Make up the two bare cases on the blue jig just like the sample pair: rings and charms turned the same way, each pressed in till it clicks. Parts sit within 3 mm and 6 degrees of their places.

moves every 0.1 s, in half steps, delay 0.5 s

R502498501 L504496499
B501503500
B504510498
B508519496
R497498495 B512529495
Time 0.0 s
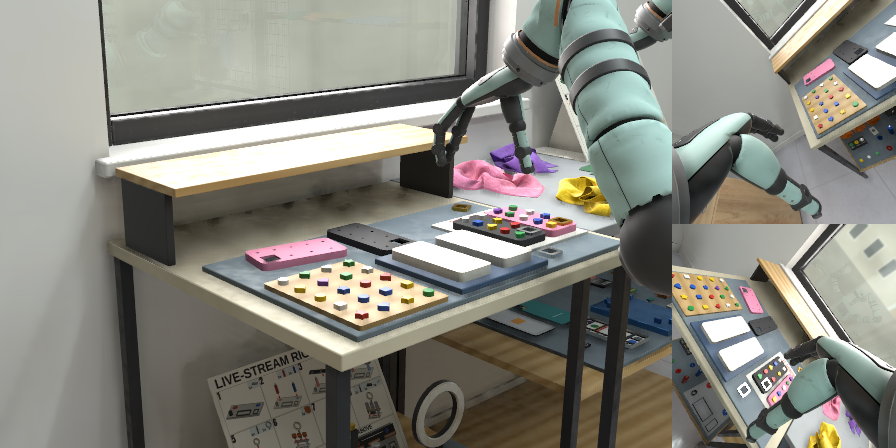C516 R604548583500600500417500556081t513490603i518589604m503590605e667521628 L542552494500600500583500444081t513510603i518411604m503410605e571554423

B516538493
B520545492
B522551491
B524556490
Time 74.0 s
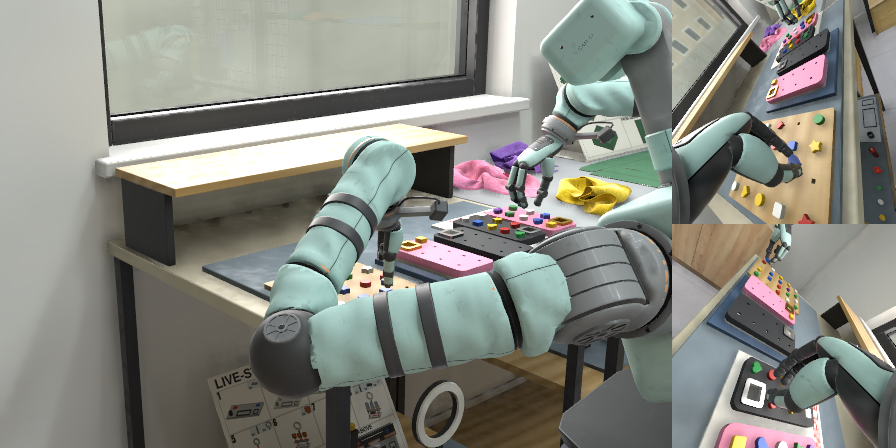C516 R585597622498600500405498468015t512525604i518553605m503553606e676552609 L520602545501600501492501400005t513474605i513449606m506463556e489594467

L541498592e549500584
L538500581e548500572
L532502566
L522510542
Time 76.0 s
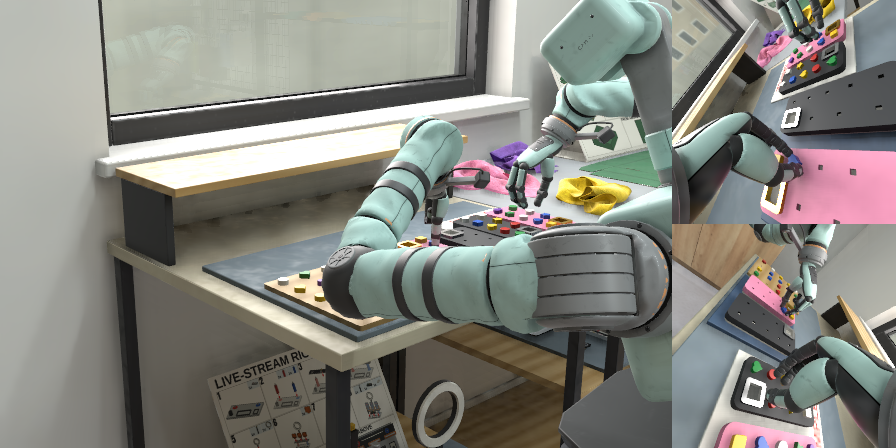C516 R585597622498600499405498468015t512525604i518553605m503553606e676552609 L540605591500600503492503400006t513474605i513449606m506462554e507593507

hold
L499504498t500496499i501504499
L499502498t500499500i500500501
L499500498t500501500i500499500
L499494498t500502500i500498500
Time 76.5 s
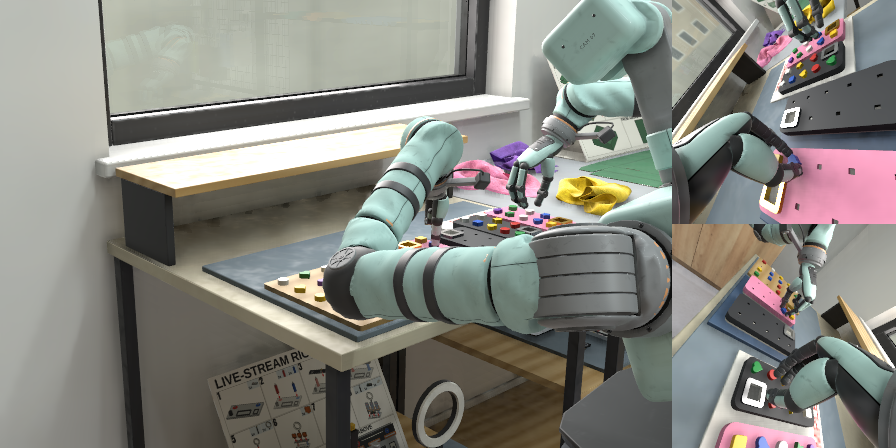C516 R585598622498600499405498468015t512525604i518553605m503553606e676552609 L540605591501600502492502400005t513473605i513449606m506462554e507594507

L496482493t500502500i500497499
L488470485500502500500t500503500i500497500
L467474463500504500500t500505500i500494500m500500502
L443488441500506500500i499495500m500500504
L429496428500508500500m500500505e460518434
L424498423498508501500m500500505e462520427
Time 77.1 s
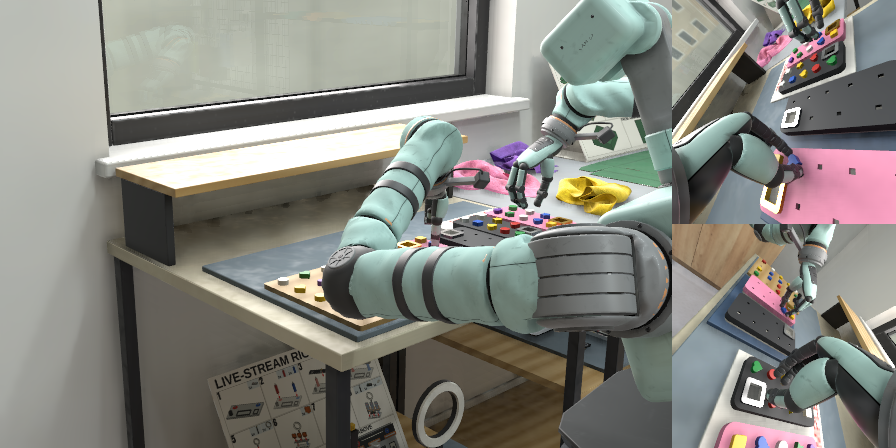C516 R585598622498600499405498468015t512525604i518553605m503553606e676552609 L539603590501600502492502400009t513476605i513446606m506462554e507593507

L424498423498508501500m500500502e465514424
L424498423498510501500i500501500m499500502e471510423
L426502425498510501500t499500500m499500502e477512423
L429510428498508499500e483516428
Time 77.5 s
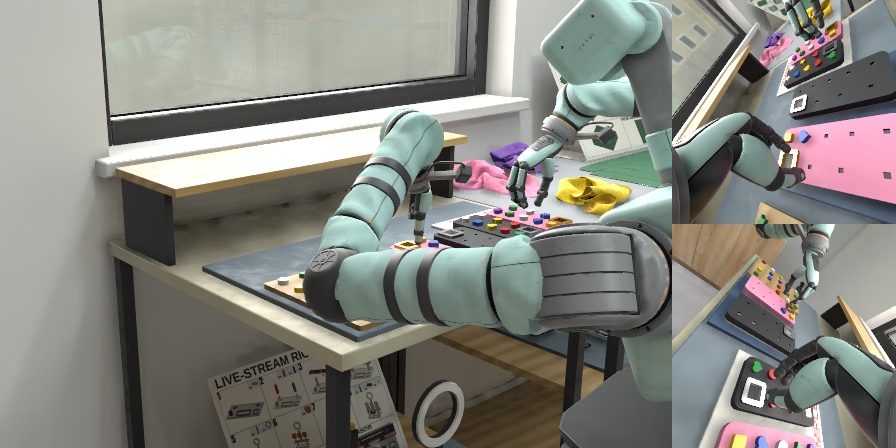C516 R585598622498600499405498468015t512525604i518553605m503553606e676552609 L526601577500600503487503401016t513480605i513441606m506463558e499593496

L441524441498506499500e492524440
L460536459498506501500m500500501
L479536477
L494528491
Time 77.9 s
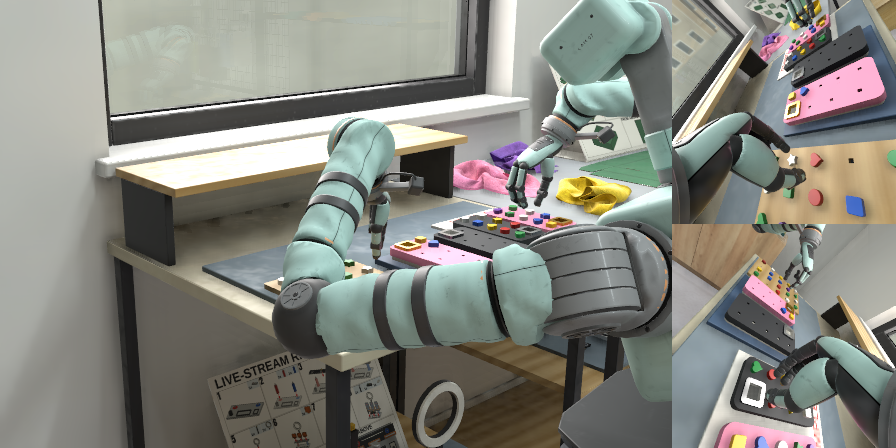C516 R585597622498600499405498468015t512525604i518553605m503553606e676552608 L510602561500600502480502402016t513480605i513441606m505463561e492596479

L501514498m500500501
hold
hold
hold
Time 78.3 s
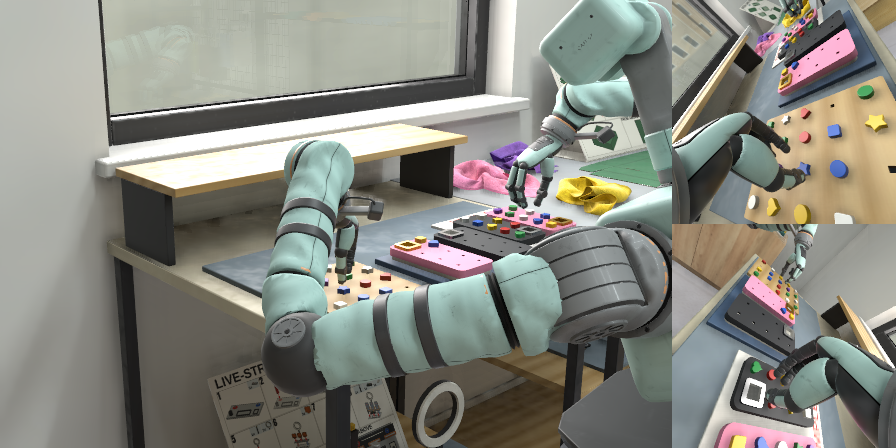C516 R585597622498600499405498468015t512525604i518553605m503553606e676552608 L502608554501600502477502403016t512480605i513441606m505463561e492601468

L499500498t500494500i500507500
L499504498
L499502498t500494500i500508500
Lt500494500i501508500
L499500498t500494500i501508500
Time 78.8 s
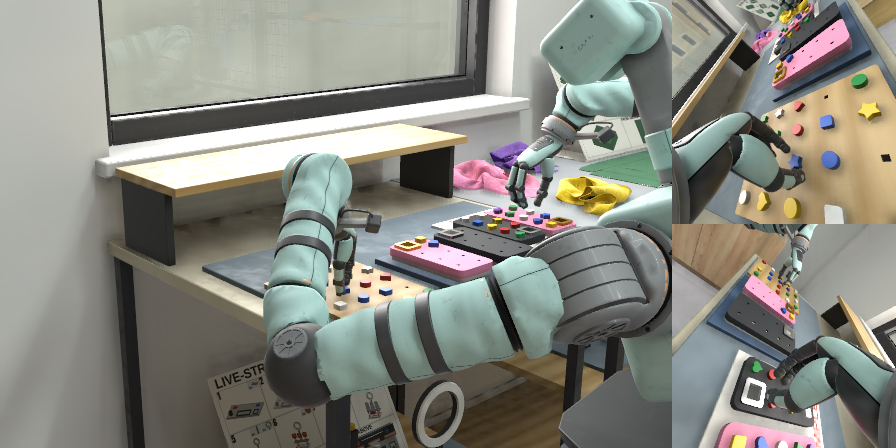C516 R585598622498600499405498468015t512525604i518553605m503553606e676552609 L502611554500600501477501403016t512480605i513441606m505463562e492603467

L499500498502500499500t501495498i501506498
Lt501492497i502509496m500500497
hold
L501500498i501507497
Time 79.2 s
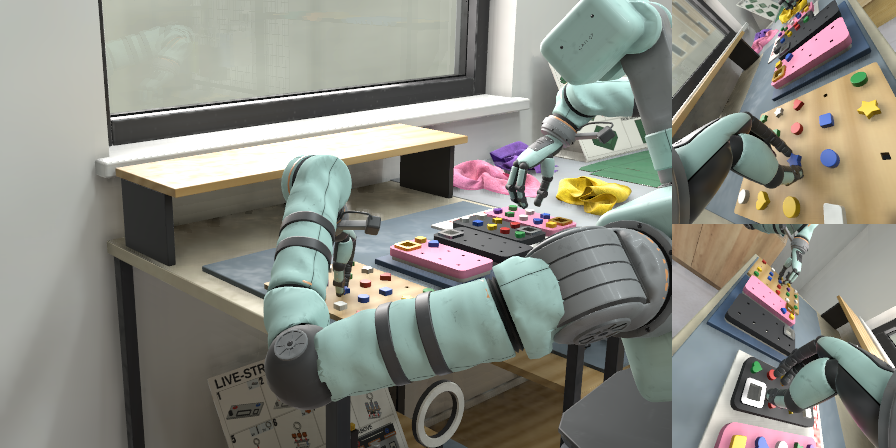C516 R585597622498600499405498468015t512525604i518553605m503553606e676552609 L502611553500600501477501403007t512475605i513449607m505463562e492603467

L501498498m500500497
L501492498
L501482498t501493498i501506498m500500497
L504464501t500495499i500504499
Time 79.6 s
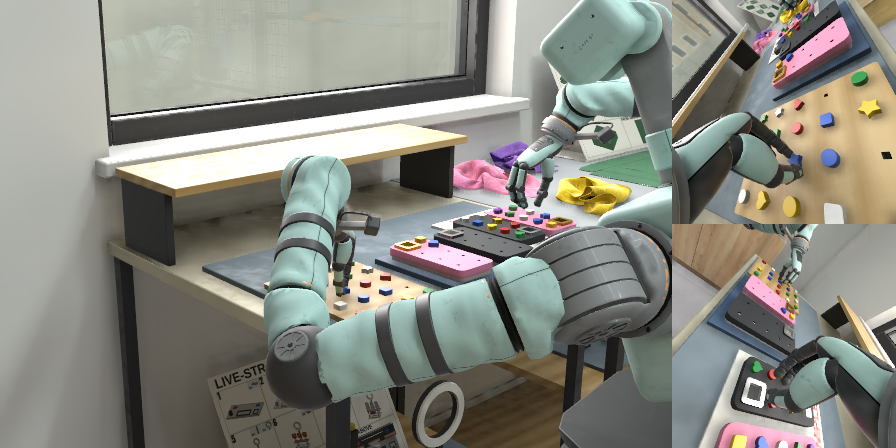C516 R585598622498600499405498468015t512525604i518553605m503553606e676552609 L502611554501600502477502403006t513475605i514451606m505463560e492603467

L513450509i501504499
L536454528
L558466549e509482566
L570482560e518494576
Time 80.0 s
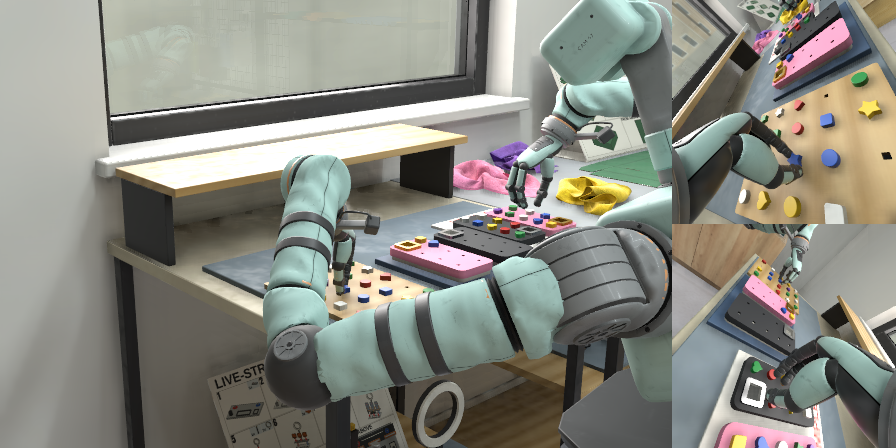C516 R585598622498600499405498468015t512525604i518553605m503553606e676552609 L502610554501600502477502403006t513475604i513450605m505463558e492602467

L575494563e524496576
L575496563e528498575
L574496561e532498572
L566500553t501494499i501506498e533500562
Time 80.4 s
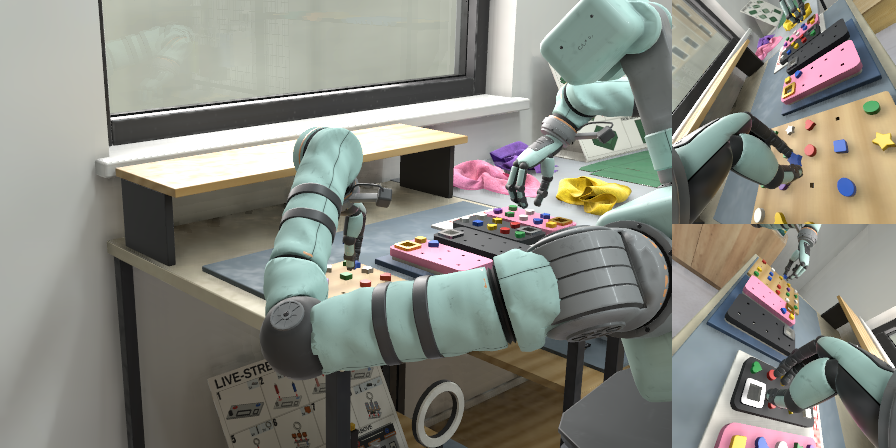C516 R585597622498600500405498468015t512525604i518553605m503553606e676552608 L509601560501600502477502403006t513475605i513450606m505463556e491596476

L551502542i501507498e529502548
L531510525t501492498i501508498m500500499e522510527
L515518509e513518511
L506512500t501493498i500506498
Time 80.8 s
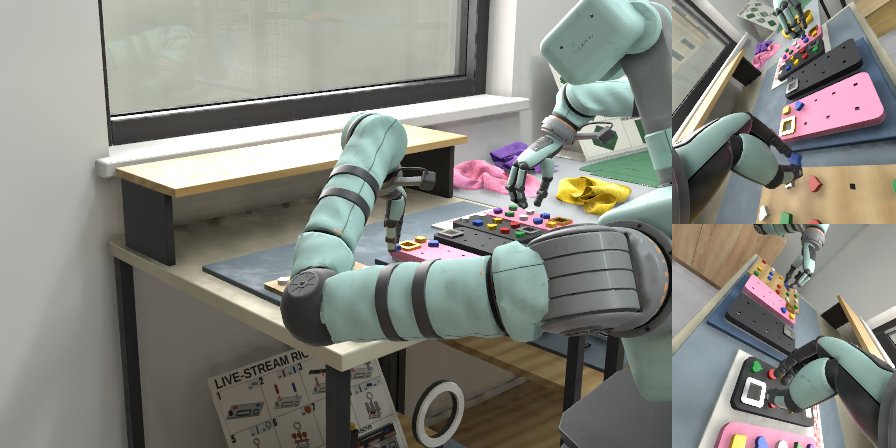C516 R585598622498600499405498468015t512525604i518553605m503553606e676552609 L528601576501600501477501403006t513475605i514450606m505463556e497594493

Lt501495499i500505499
Lm500500501
Li501505498
hold
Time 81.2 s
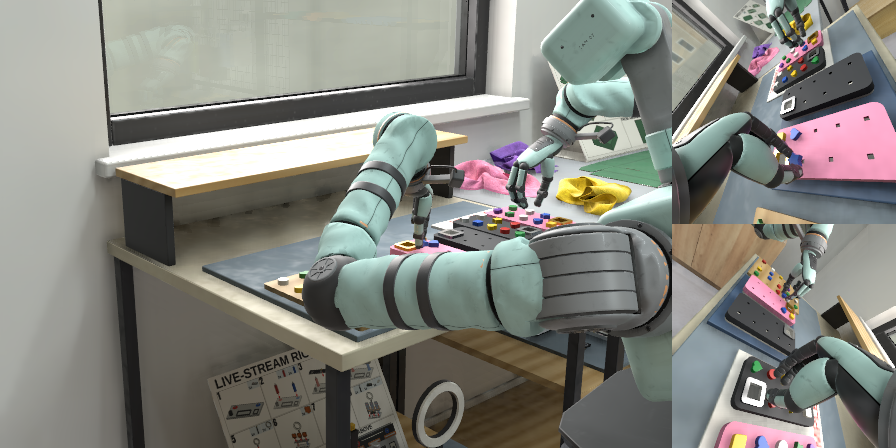C516 R585598622498600499405498468015t512525604i518553605m503553606e676552609 L533603582501600502477502403006t513475605i514450606m505463556e502595499

L499498498500498500500
L498498499500496500500
L498500499
L499502498
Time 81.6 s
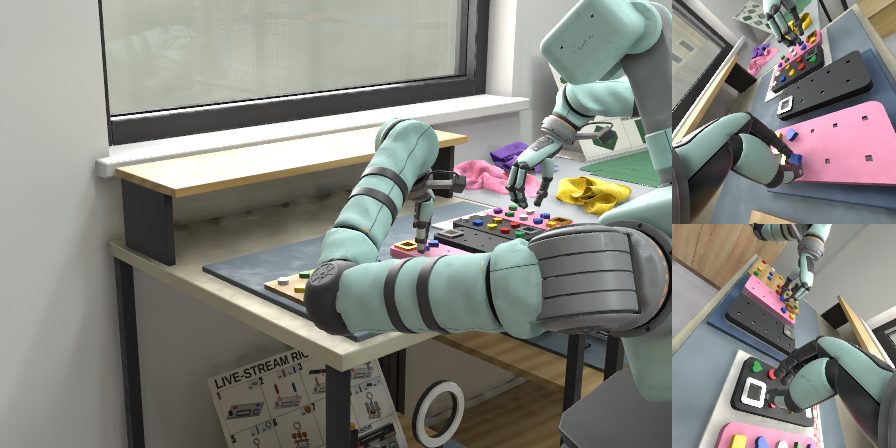C516 R585598622498600499405498468015t512525604i518553605m503553606e676552608 L534604582501600502477502403006t513475605i513450606m505463556e502595499

L501502498
L501504498
L501504496
L499506496
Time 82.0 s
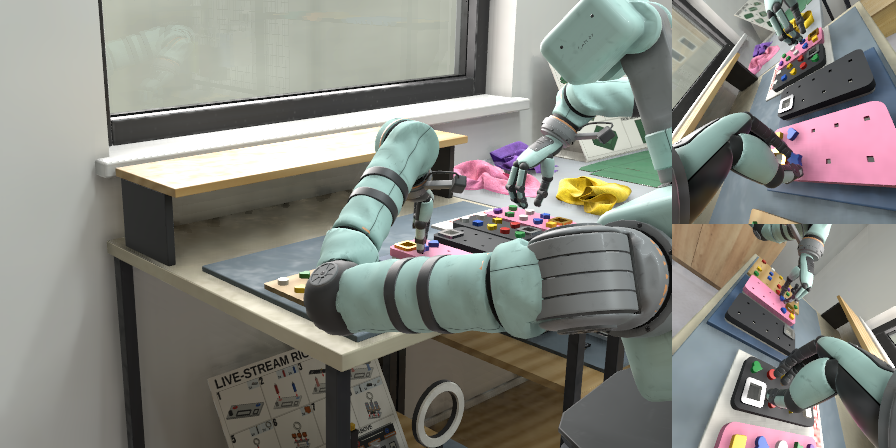C516 R585598622498600499405498468015t512525604i518553605m503553606e676552609 L533604582501600502479502402006t513475605i513450605m505463557e502596499

L499506498
Li501507499
Lt501495498i501507498
Lt500494499i501508498m500500499
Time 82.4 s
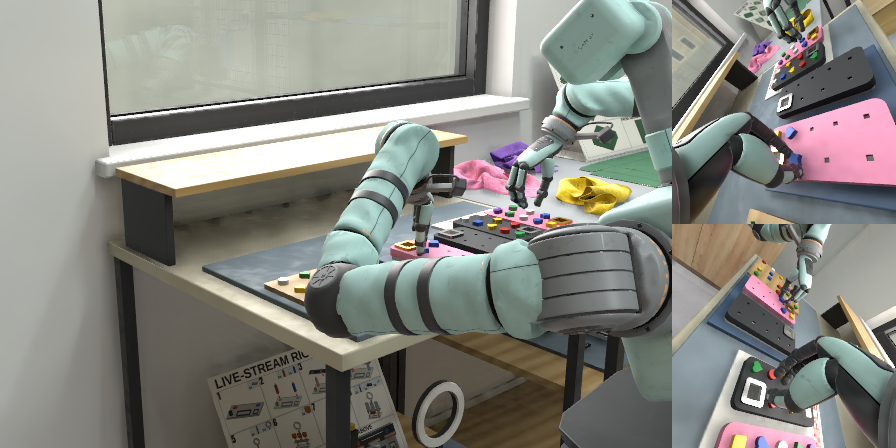C516 R585597622498600499405498468015t512525604i518553605m503553606e676552609 L533605582501600502479502402006t513474605i513450605m505463557e502596499

Lt501495499i501506498
L499502498t500498500i500502500
L499498498t500501500i500499500m500500501
Li500498500m500500501
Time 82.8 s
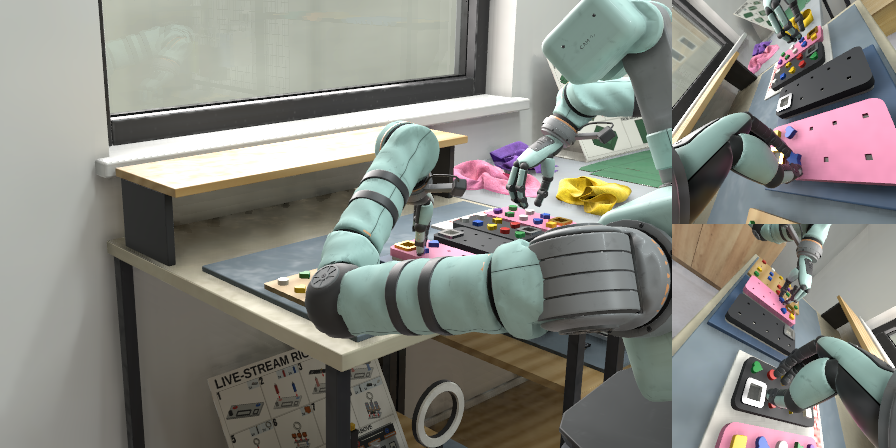C516 R585598622498600499405498468015t512525604i518553605m503553606e676552609 L533605582501600502479502402006t513475604i513450606m505463556e502596499

Lt500502500i500497500
L501494496t500502500i500497500
L501488496t500505500i500493500m500500501
L499482498t500504500i500495500m500501503
L499482498t500501500m500501503
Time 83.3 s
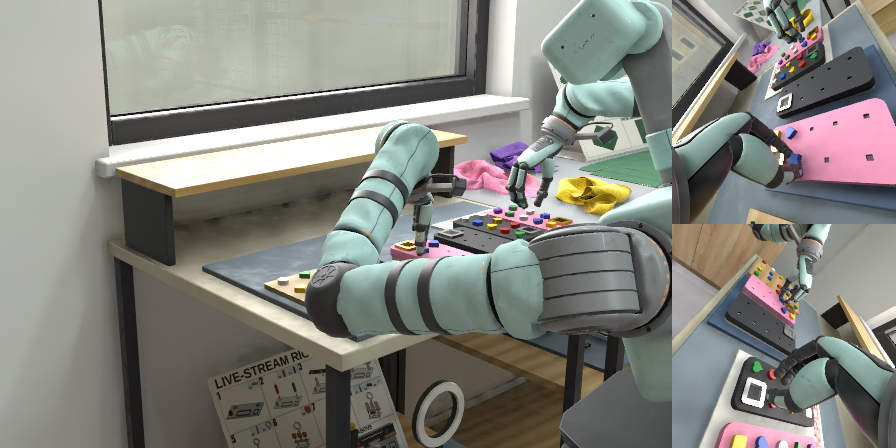C516 R585598622498600499405498468015t512525604i518553605m503553606e676552609 L533605582501600502479502402007t513476605i513449606m505463557e502596499

L501486498i499500500m500501503
Lm500500502
Lm500500502
hold
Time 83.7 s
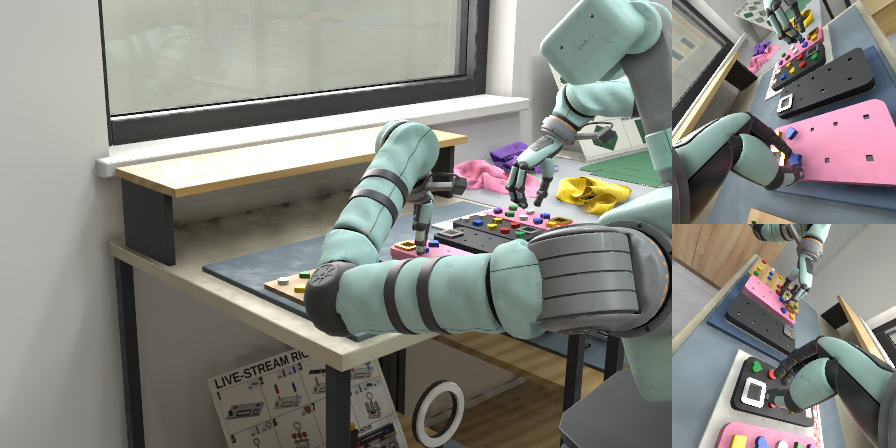C516 R585598622498600499405498468015t512525604i518553605m503553606e676552609 L533604582501600502479502402014t513479605i513443606m505463558e501595500

L499498496
L499498488
L498498478499500502500
L500498475m500500501
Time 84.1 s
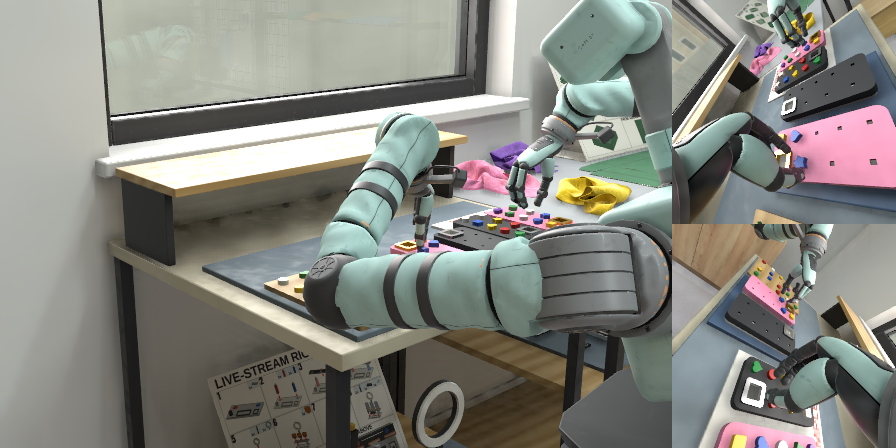C516 R585598622498600499405498468015t512525604i518553605m503553606e676552608 L533602582501600502479502402013t513479605i512443606m505464561e501594500

L498500478
L498504486
L500506494
L501506498
L501508498i501501499
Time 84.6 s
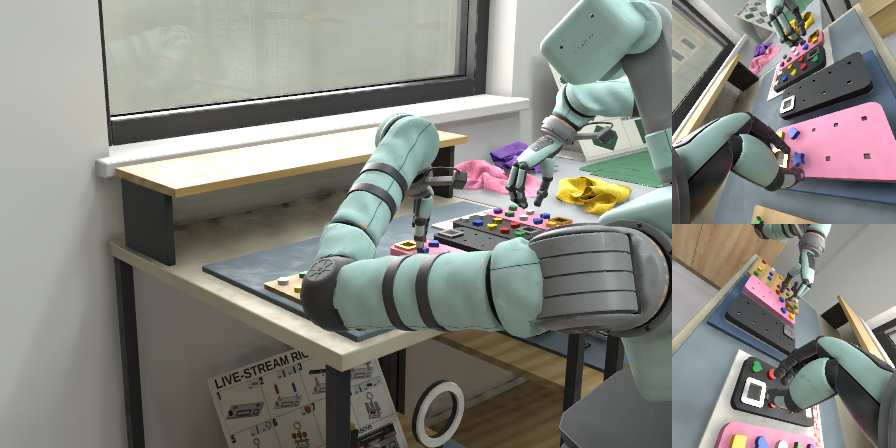C516 R585598622498600499405498468015t512525604i518553605m503553606e676552608 L533603579499600501479501402013t513479605i512443606m505464562e500594497

hold
hold
hold
hold
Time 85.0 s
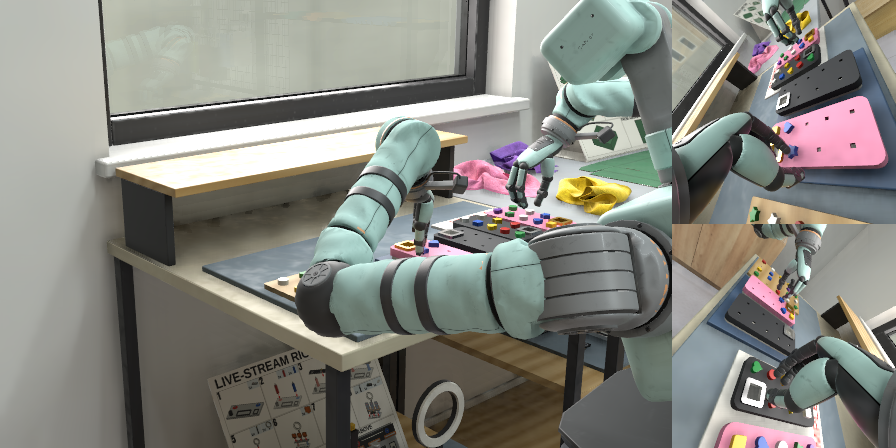C516 R585597622498600499405498468015t512525604i518553605m503553606e676552609 L533603577499600502479502402013t513479605i512443606m505464562e499595496

L501498496t500501500i501500501
L499490496
L486484493
L468482488500498500500
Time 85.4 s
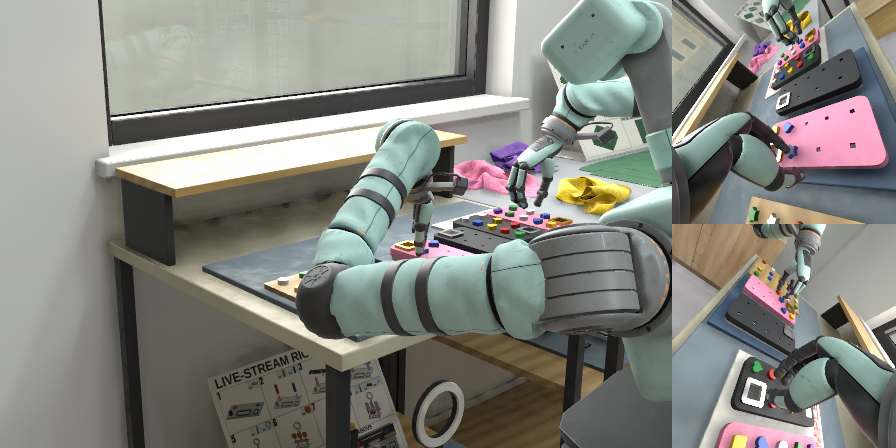C516 R585598622498600499405498468015t512525604i518553605m503553606e676552609 L533604577500600502479502402013t513479605i512443605m505464562e499595496

L442488482502494499500e487506476
L419494476500494500500i499500500e485512467
L406498473500494500500
L402498472500494500500
L399496471500492500500
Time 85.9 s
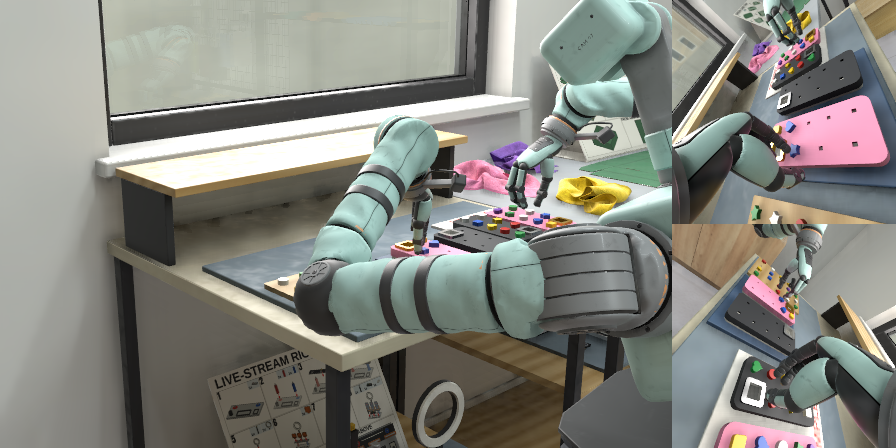C516 R585598622498600499405498468015t512525604i518553605m503553606e676552609 L530602577500600501479501402014t513479605i513442606m505464562e498593494

L399498469500492500500
L399502471501492502500
L404510474501492502500
L424524479500494500500
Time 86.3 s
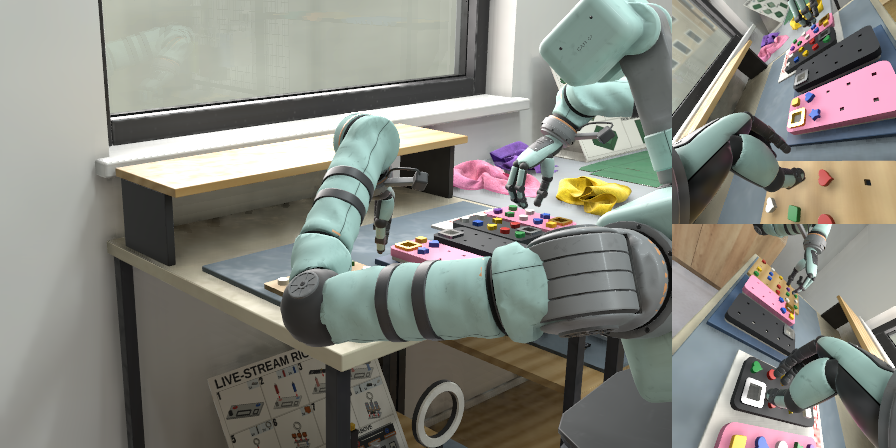C516 R585598622498600499405498468015t512525604i518553605m503553606e676552608 L509601571500600502484502401014t513479605i513442606m505464562e494594485

L450534484500496500500
L475534490501496502500e510528497
L493526496
L501514498
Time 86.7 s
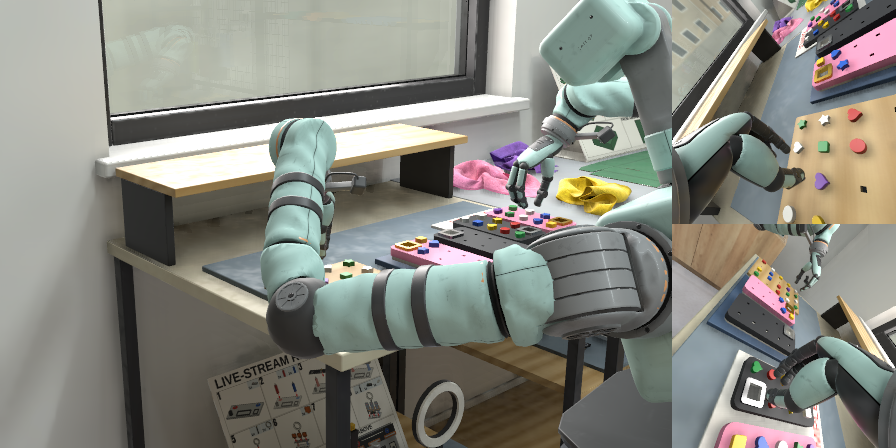C516 R585597622498600499405498468015t512525604i518553605m503553606e676552608 L489602566500600502489502401014t513479605i513442606m505464562e491594478

hold
hold
hold
hold
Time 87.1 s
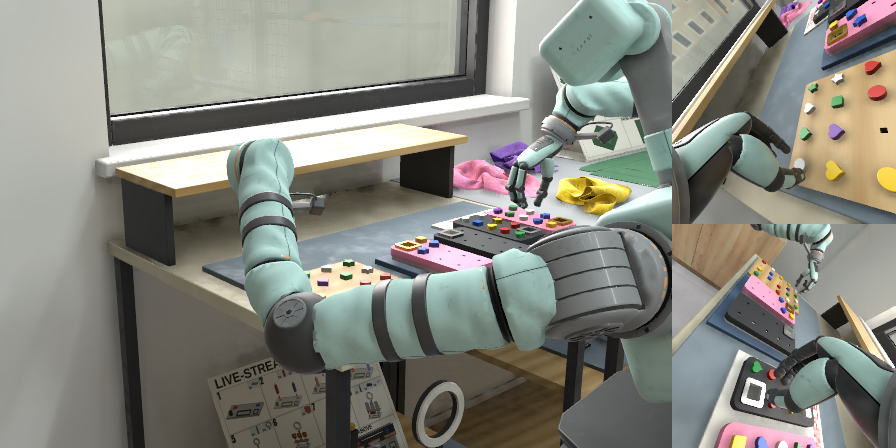C516 R585597622498600499405498468015t512525604i518553605m503553606e676552608 L479609563501600502492502400014t513479605i513442606m505464562e492599476

L503500497t500497500i500504500
L503504497t500495500i501506500
Lt500495500i501507500
Lt500495500i501507500
Lt500495500i500506500
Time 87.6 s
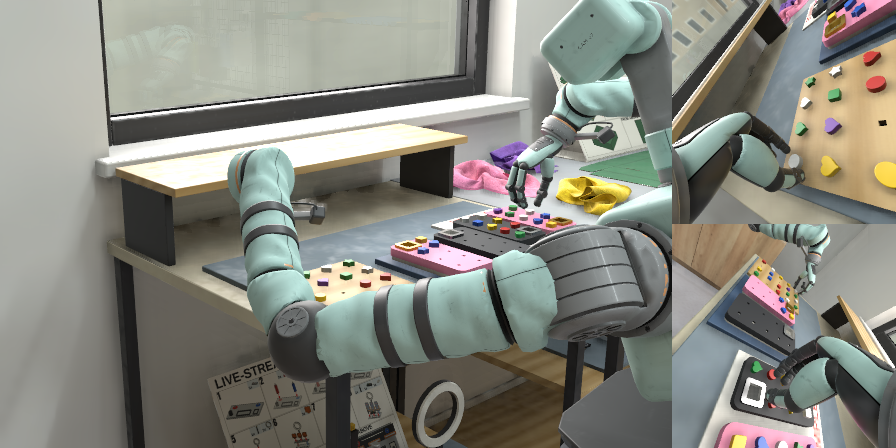C516 R585598622498600499405498468015t512525604i518553605m503553606e676552608 L479611563500600502493502400014t513479605i513442606m505464562e492599476

Lt500498499i500503499
Lt500495499i500506498m500500499
Lt500492498i501508497m500500497
hold
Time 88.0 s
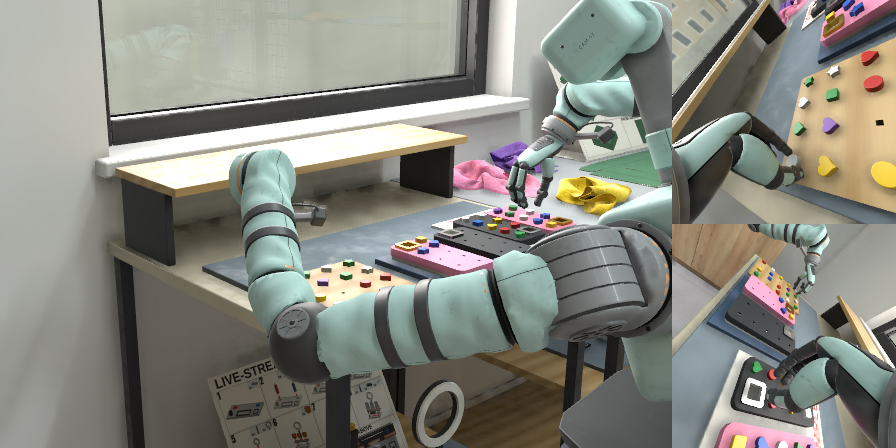C516 R585597622498600499405498468015t512525604i518553605m503553606e676552608 L480611563500600502493502400007t513476605i513449606m505464562e493600476

L499498498500500500500i501508498m500500497
L499492498m500500497
L501482498t500492498
L508462498
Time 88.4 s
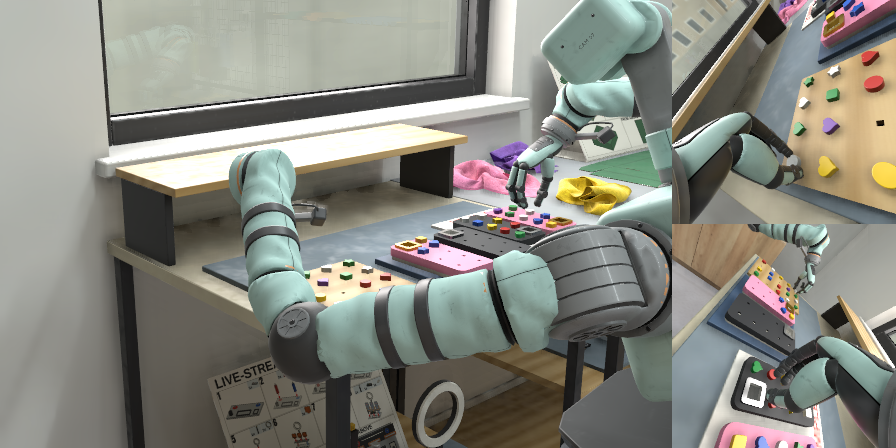C516 R585598622498600499405498468015t512525604i518553605m503553606e676552609 L480611563500600502493502400006t513476605i513450606m505464562e493600476

L519448501t501492498m500500497
L547454512
L577470523
L593482529
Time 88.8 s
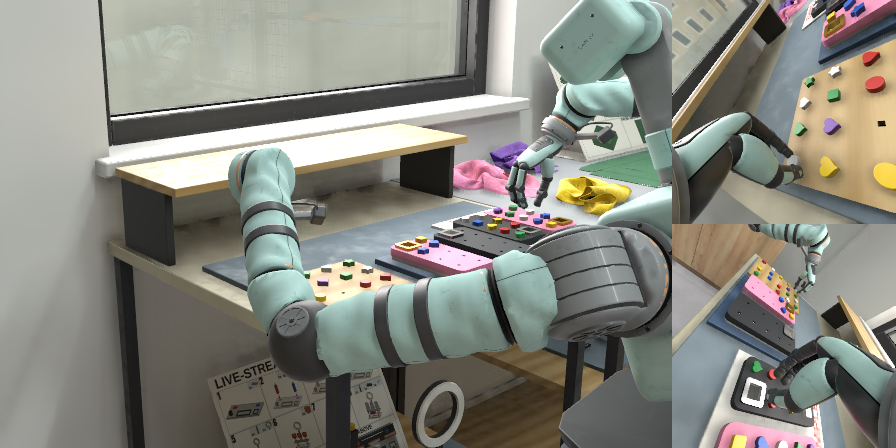C516 R585598622498600499405498468015t512525604i518553605m503553606e676552609 L480609563500600502493502400006t512475605i513450606m505464558e492599476

L599492529m500499499
L601496529e516506543
L599496531e521506548
L599498531e524500550
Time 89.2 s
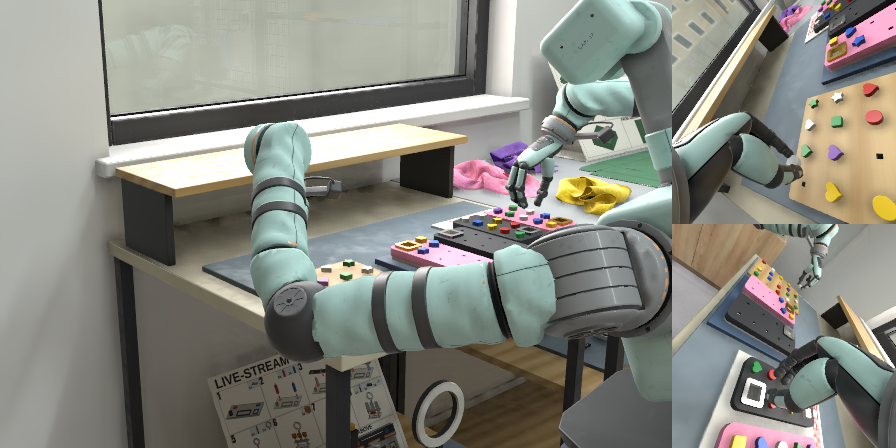C516 R585597622498600499405498468015t512525604i518553605m503553606e676552608 L490601566500600502493502400006t512475605i513450606m505463555e492594479

L601496529e526496551
L598498528e528496552
L595498529e531496554
L583498525
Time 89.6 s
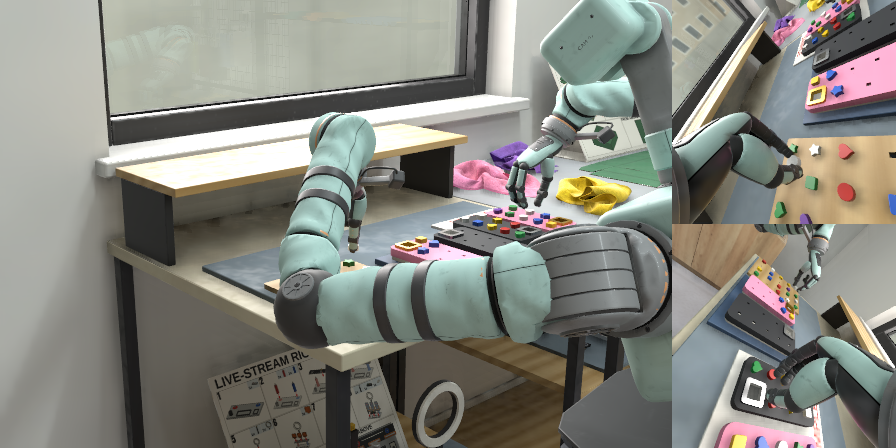C516 R585597622498600499405498468015t512525604i518553605m503553606e676552609 L515601575500600502493502400006t512475605i513450606m505463554e495593488

L569502519
L544510511
L521516503
L508512498
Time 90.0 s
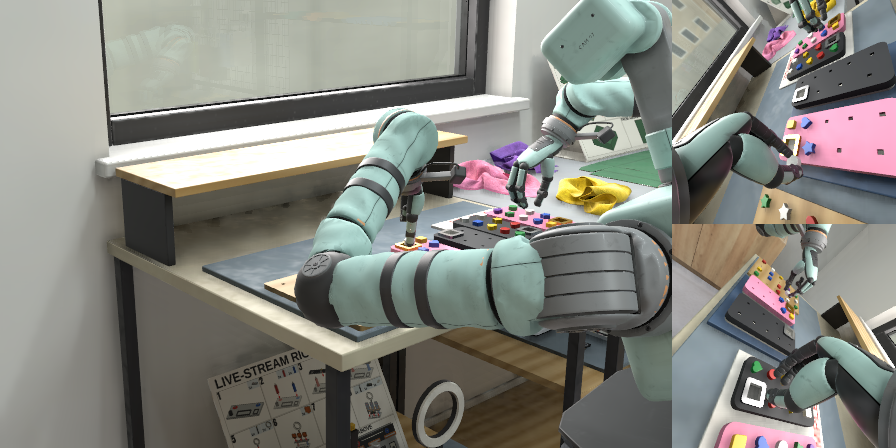C516 R585598622498600499405498468015t512525604i518553605m503553606e676552609 L534601581500600502493502400006t512475605i513450606m505463554e501591500

hold
hold
hold
L499496498
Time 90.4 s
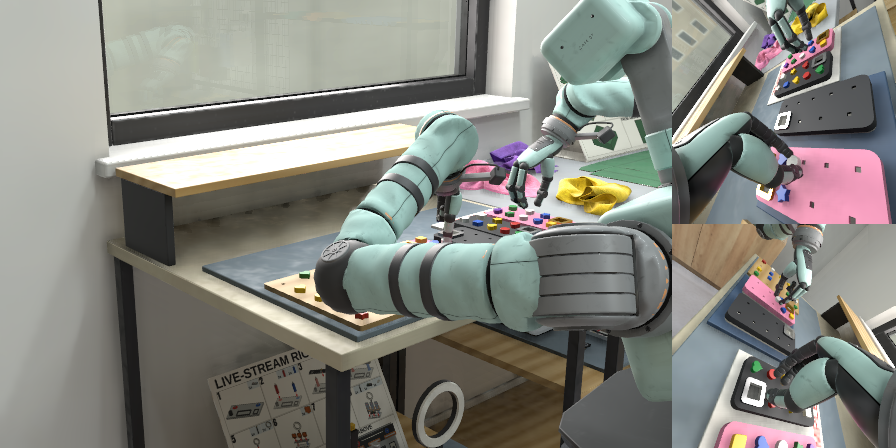C516 R585598622498600499405498468015t512525604i518553605m503553606e676552609 L545604585500600502493502400006t512475605i513450606m505463554e505592506

L500496500
L502498499
L501500498
L501502496
L499504496
L499506498
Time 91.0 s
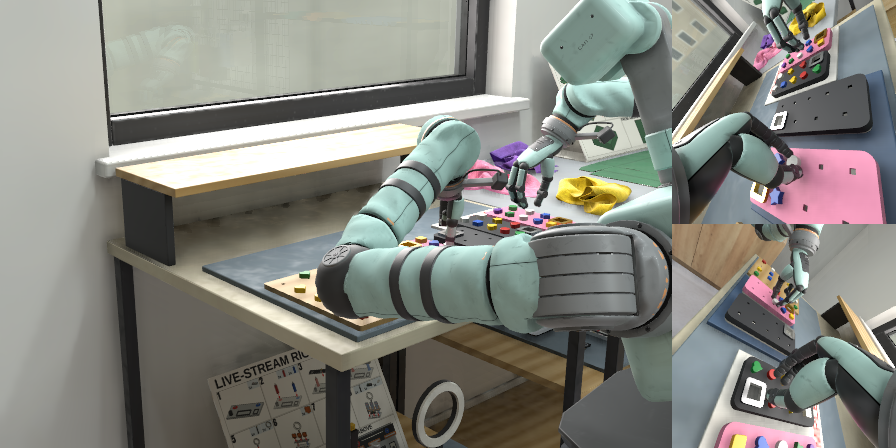C516 R585598622498600499405498468015t512525604i518553605m503553606e676552609 L545604585500600502493502400006t512475605i513450606m505463554e505592506

L501506498
hold
hold
L499502498t501494499i501506498
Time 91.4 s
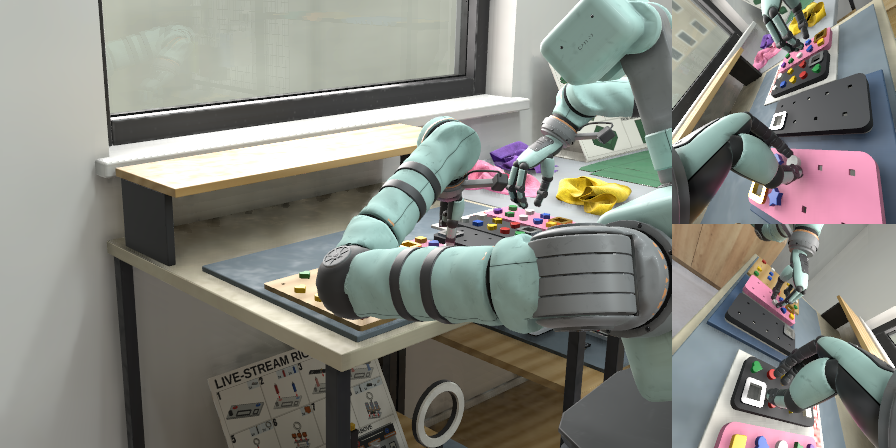C516 R585598622498600499405498468015t512525604i518553605m503553606e676552609 L545605585500600502492502400006t513475605i513450606m505463554e505593505

L499500498t500498499i500502499
L499498498t500501500i500499500
L499494496t500501500i500498500
L497480495t500502500i500498500
L486468495t500502500i500498500
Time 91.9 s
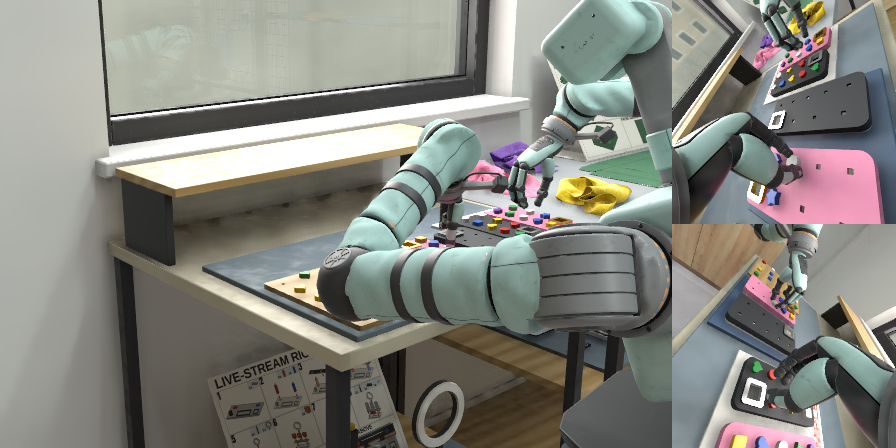C516 R585598622498600499405498468015t512525604i518553605m503553606e676552609 L545605585500600502493502400006t512475605i513450606m505463554e505593505

L459474492t500505500i499493500m500500501
L428488486i499492500m500499503
L409496483t501502500i500494500m500501506e478516463
L401498485e480516464
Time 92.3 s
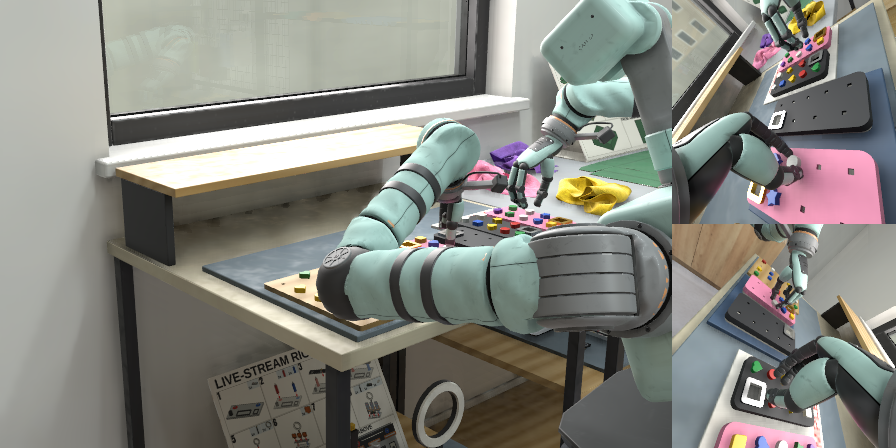C516 R585598622498600499405498468015t512525604i518553605m503553606e676552609 L544604585500600502493502400009t512477605i513448606m505463554e505592505

L400500483t500499500m500500502e482510465
L400500483m500500502e485506469
L403502485e487506474
L409512485i500501500m500500503e490510480
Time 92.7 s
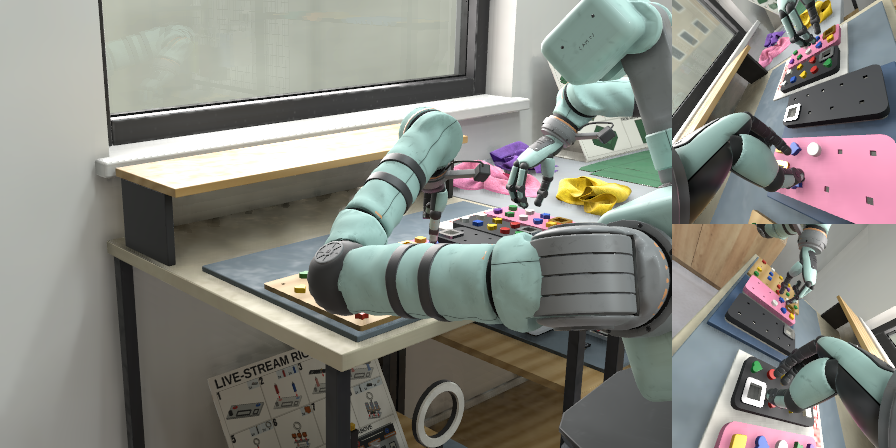C516 R585598622498600499405498468015t512525604i518553605m503553606e676552609 L533601583500600502492502400016t512481605i512442606m506462556e500592499

L430526488
L454534490
L478532494
L495524497
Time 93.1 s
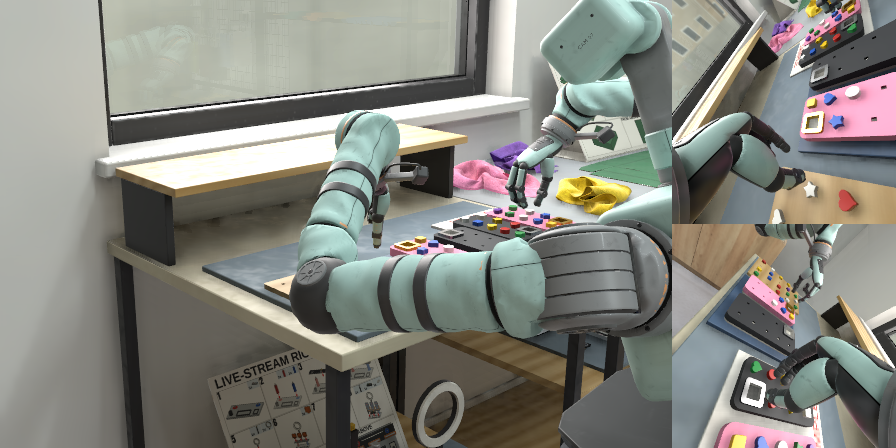C516 R585597622498600499405498468015t512525604i518553605m503553606e676552608 L510601580500600502492502400016t513480605i513440606m506463560e497593492

L501512498
hold
hold
hold
